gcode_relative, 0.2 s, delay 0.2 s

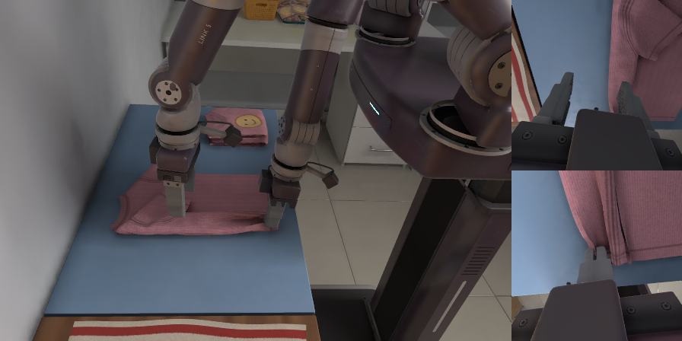R 300 61 804, 14 6 -99, 0 -100 -6, 2. L 478 115 910, 0 0 -100, -16 -99 0, 60. Base. Camera 410 660 1391, -9 -79 -60, -100 5 7

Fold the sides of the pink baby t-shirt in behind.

T1 G91 G1 X0.1 Y1.1 Z-1.3 A-2.4 B1.0 C0.0 S17.3
